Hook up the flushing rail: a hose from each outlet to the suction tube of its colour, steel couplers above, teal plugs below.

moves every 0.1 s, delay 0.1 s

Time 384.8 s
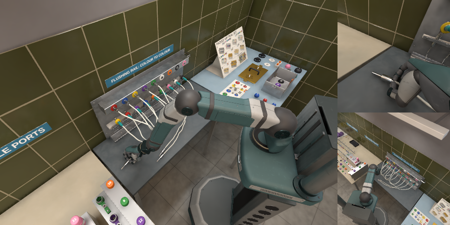C549 R448750369475591466421502562000t518539605i519554606m507544566e522623366

R499488500t503523484i504478484
R500481499t503519488i504481488m500500497
R500478499t502516491i503484491m500501497
R500480499t501513493i502487493
R499486500t501512493i502488493
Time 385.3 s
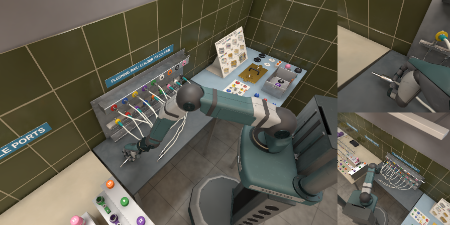C549 R447742369475591466421502562000t518538606i519554607m507545561e523617366

R500493500i502488493m500500501
hold
hold
hold
hold
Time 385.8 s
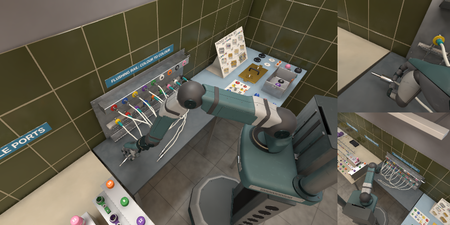C549 R448740369475591466421502562000t518538606i519554608m507545562e524614366

hold
hold
hold
R510502492500499499500
R522504483500497498500
R535504477500496496500
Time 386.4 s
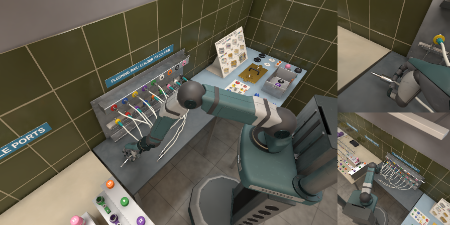C549 R450740367477591465421503561000t518538606i519554608m507545562e524613365

R544504475499496495500
R550503479499497493500
R552500485500497493500t502515491i503485491
R553496491500498492500t502518489i503483489
R554494498500500491500t503520487i504481487
